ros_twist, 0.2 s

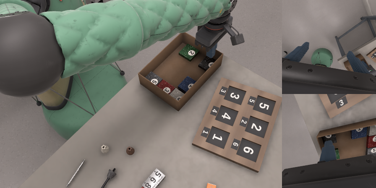R 663 -280 871, 0 0 -100, -63 -78 0, 0. L 809 13 1056, 0 0 -100, 0 -100 0, 110. Camera 569 -847 1582, -13 50 -85, 99 7 -12

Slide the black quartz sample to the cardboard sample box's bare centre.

right_twist: {linear: {x: -0.002, y: 0.002, z: -0.133}, angular: {x: 0.00, y: 0.00, z: 0.00}}
right_gripper: {position: 0.000}
left_twist: {linear: {x: 0.002, y: -0.001, z: -0.002}, angular: {x: 0.00, y: 0.00, z: 0.00}}
left_gripper: {position: 0.110}
